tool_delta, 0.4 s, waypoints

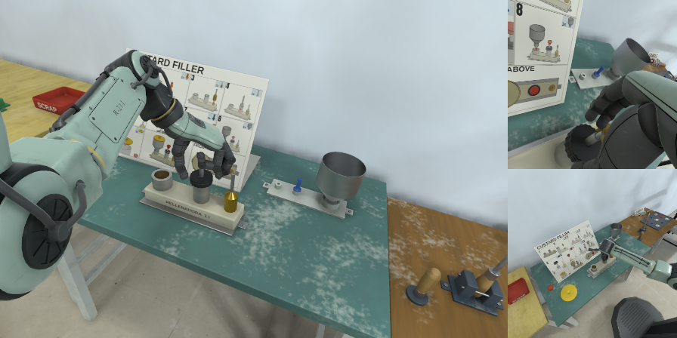R -77 416 550, 0 100 -1, 95 0 30, 60, tips 19 17 149, 31 95 150, 8 96 150, -13 49 76. Camera 545, 7 58 81, 99 -11 0

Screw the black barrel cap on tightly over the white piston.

R500501500499501439499t500500500i500500500m500500500r500499504
